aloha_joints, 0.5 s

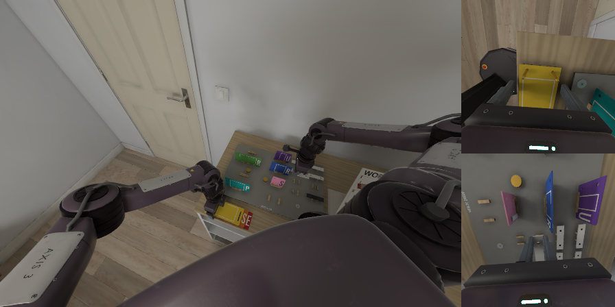R joints 83 88 -115 97 -57 -4 53, 344 -499 98, 1 0 -100, 71 -71 1, 19. L joints 67 -6 -110 68 -65 -15 28, 382 -87 25, 0 0 -100, 68 -73 0, 96. Torso joints 900. Base. Head -26 52. Camera 124 -38 755, 56 -27 -79, -44 -90 0
[1.164, -0.103, -1.919, 1.186, -1.133, -0.269, 0.485, 0.87, 1.445, 1.534, -2.015, 1.690, -0.991, -0.074, 0.920, 0.17, 0.900, 0.000, 0.000, 0.000, -0.450, 0.899]

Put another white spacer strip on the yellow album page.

[1.190, -0.091, -1.894, 1.231, -1.168, -0.269, 0.513, 0.87, 1.494, 1.421, -1.967, 2.008, -1.136, -0.212, 0.881, 0.00, 0.899, 0.000, 0.000, 0.000, -0.450, 0.899]
